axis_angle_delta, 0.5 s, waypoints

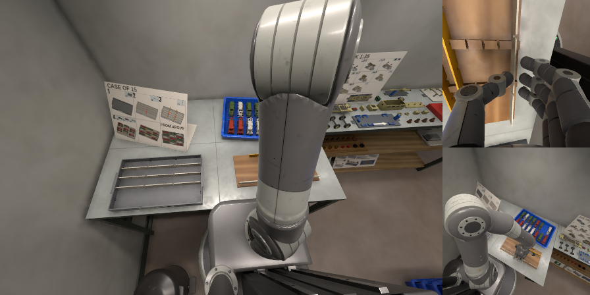R 288 -147 78, -21 0 -98, -98 -1 21, 9, tips 0 -17 176, 30 15 179, 0 15 178, -30 16 178. Base. Head -5 57. Camera 9 151 770, 54 -4 -84, -8 -100 0

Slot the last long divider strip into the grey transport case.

position: -0.1 0.1 -3.7; rotation: -0.80 0.30 0.53 0.2; gripper: 0.9; thumb: 0.0 0.1 0.0; index: 0.0 0.0 0.0; middle: 0.0 -0.1 0.0; ring: 0.0 -0.1 0.0
base: 0.0 0.0 0.0
